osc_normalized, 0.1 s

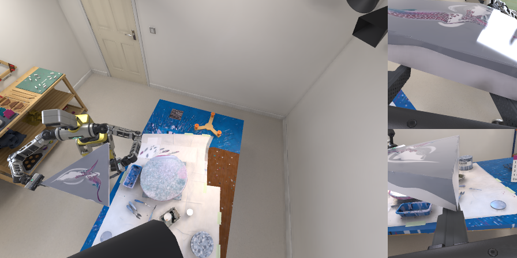R 503 -133 1119, 38 91 -15, 92 -37 8, 0. L 469 280 1118, 27 -93 -23, -96 -26 -7, 110. Base. Camera 1055 742 2489, -53 17 -83, 21 98 7

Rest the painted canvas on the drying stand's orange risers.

[0.000, 0.000, 0.000, 0.000, 0.000, 0.000, 0.99, 0.000, 0.000, 0.000, 0.000, 0.000, 0.000, -1.00, -0.016, 0.000, -0.020]
